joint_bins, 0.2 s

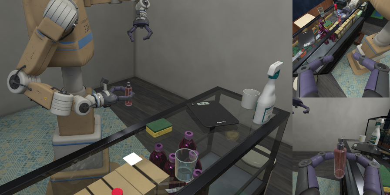R joints -38 0 41 117 -65 21 97, 273 -273 129, 86 51 -3, 51 -86 -1, 23, tips 0 -23 130, 0 17 130. L joints 92 42 -85 102 -56 33 142, 364 91 260, -18 -73 -66, -95 31 -9, 48, tips 0 38 139, 0 -26 131. Torso joints 629. Camera 170 -1243 585, 16 88 -45, 99 -17 2

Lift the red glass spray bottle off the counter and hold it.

143 132 107 130 122 111 129 17 128 128 128 128 128 128 143 116 120 132 119 113 152 70 128 123 125 128 128 128 127
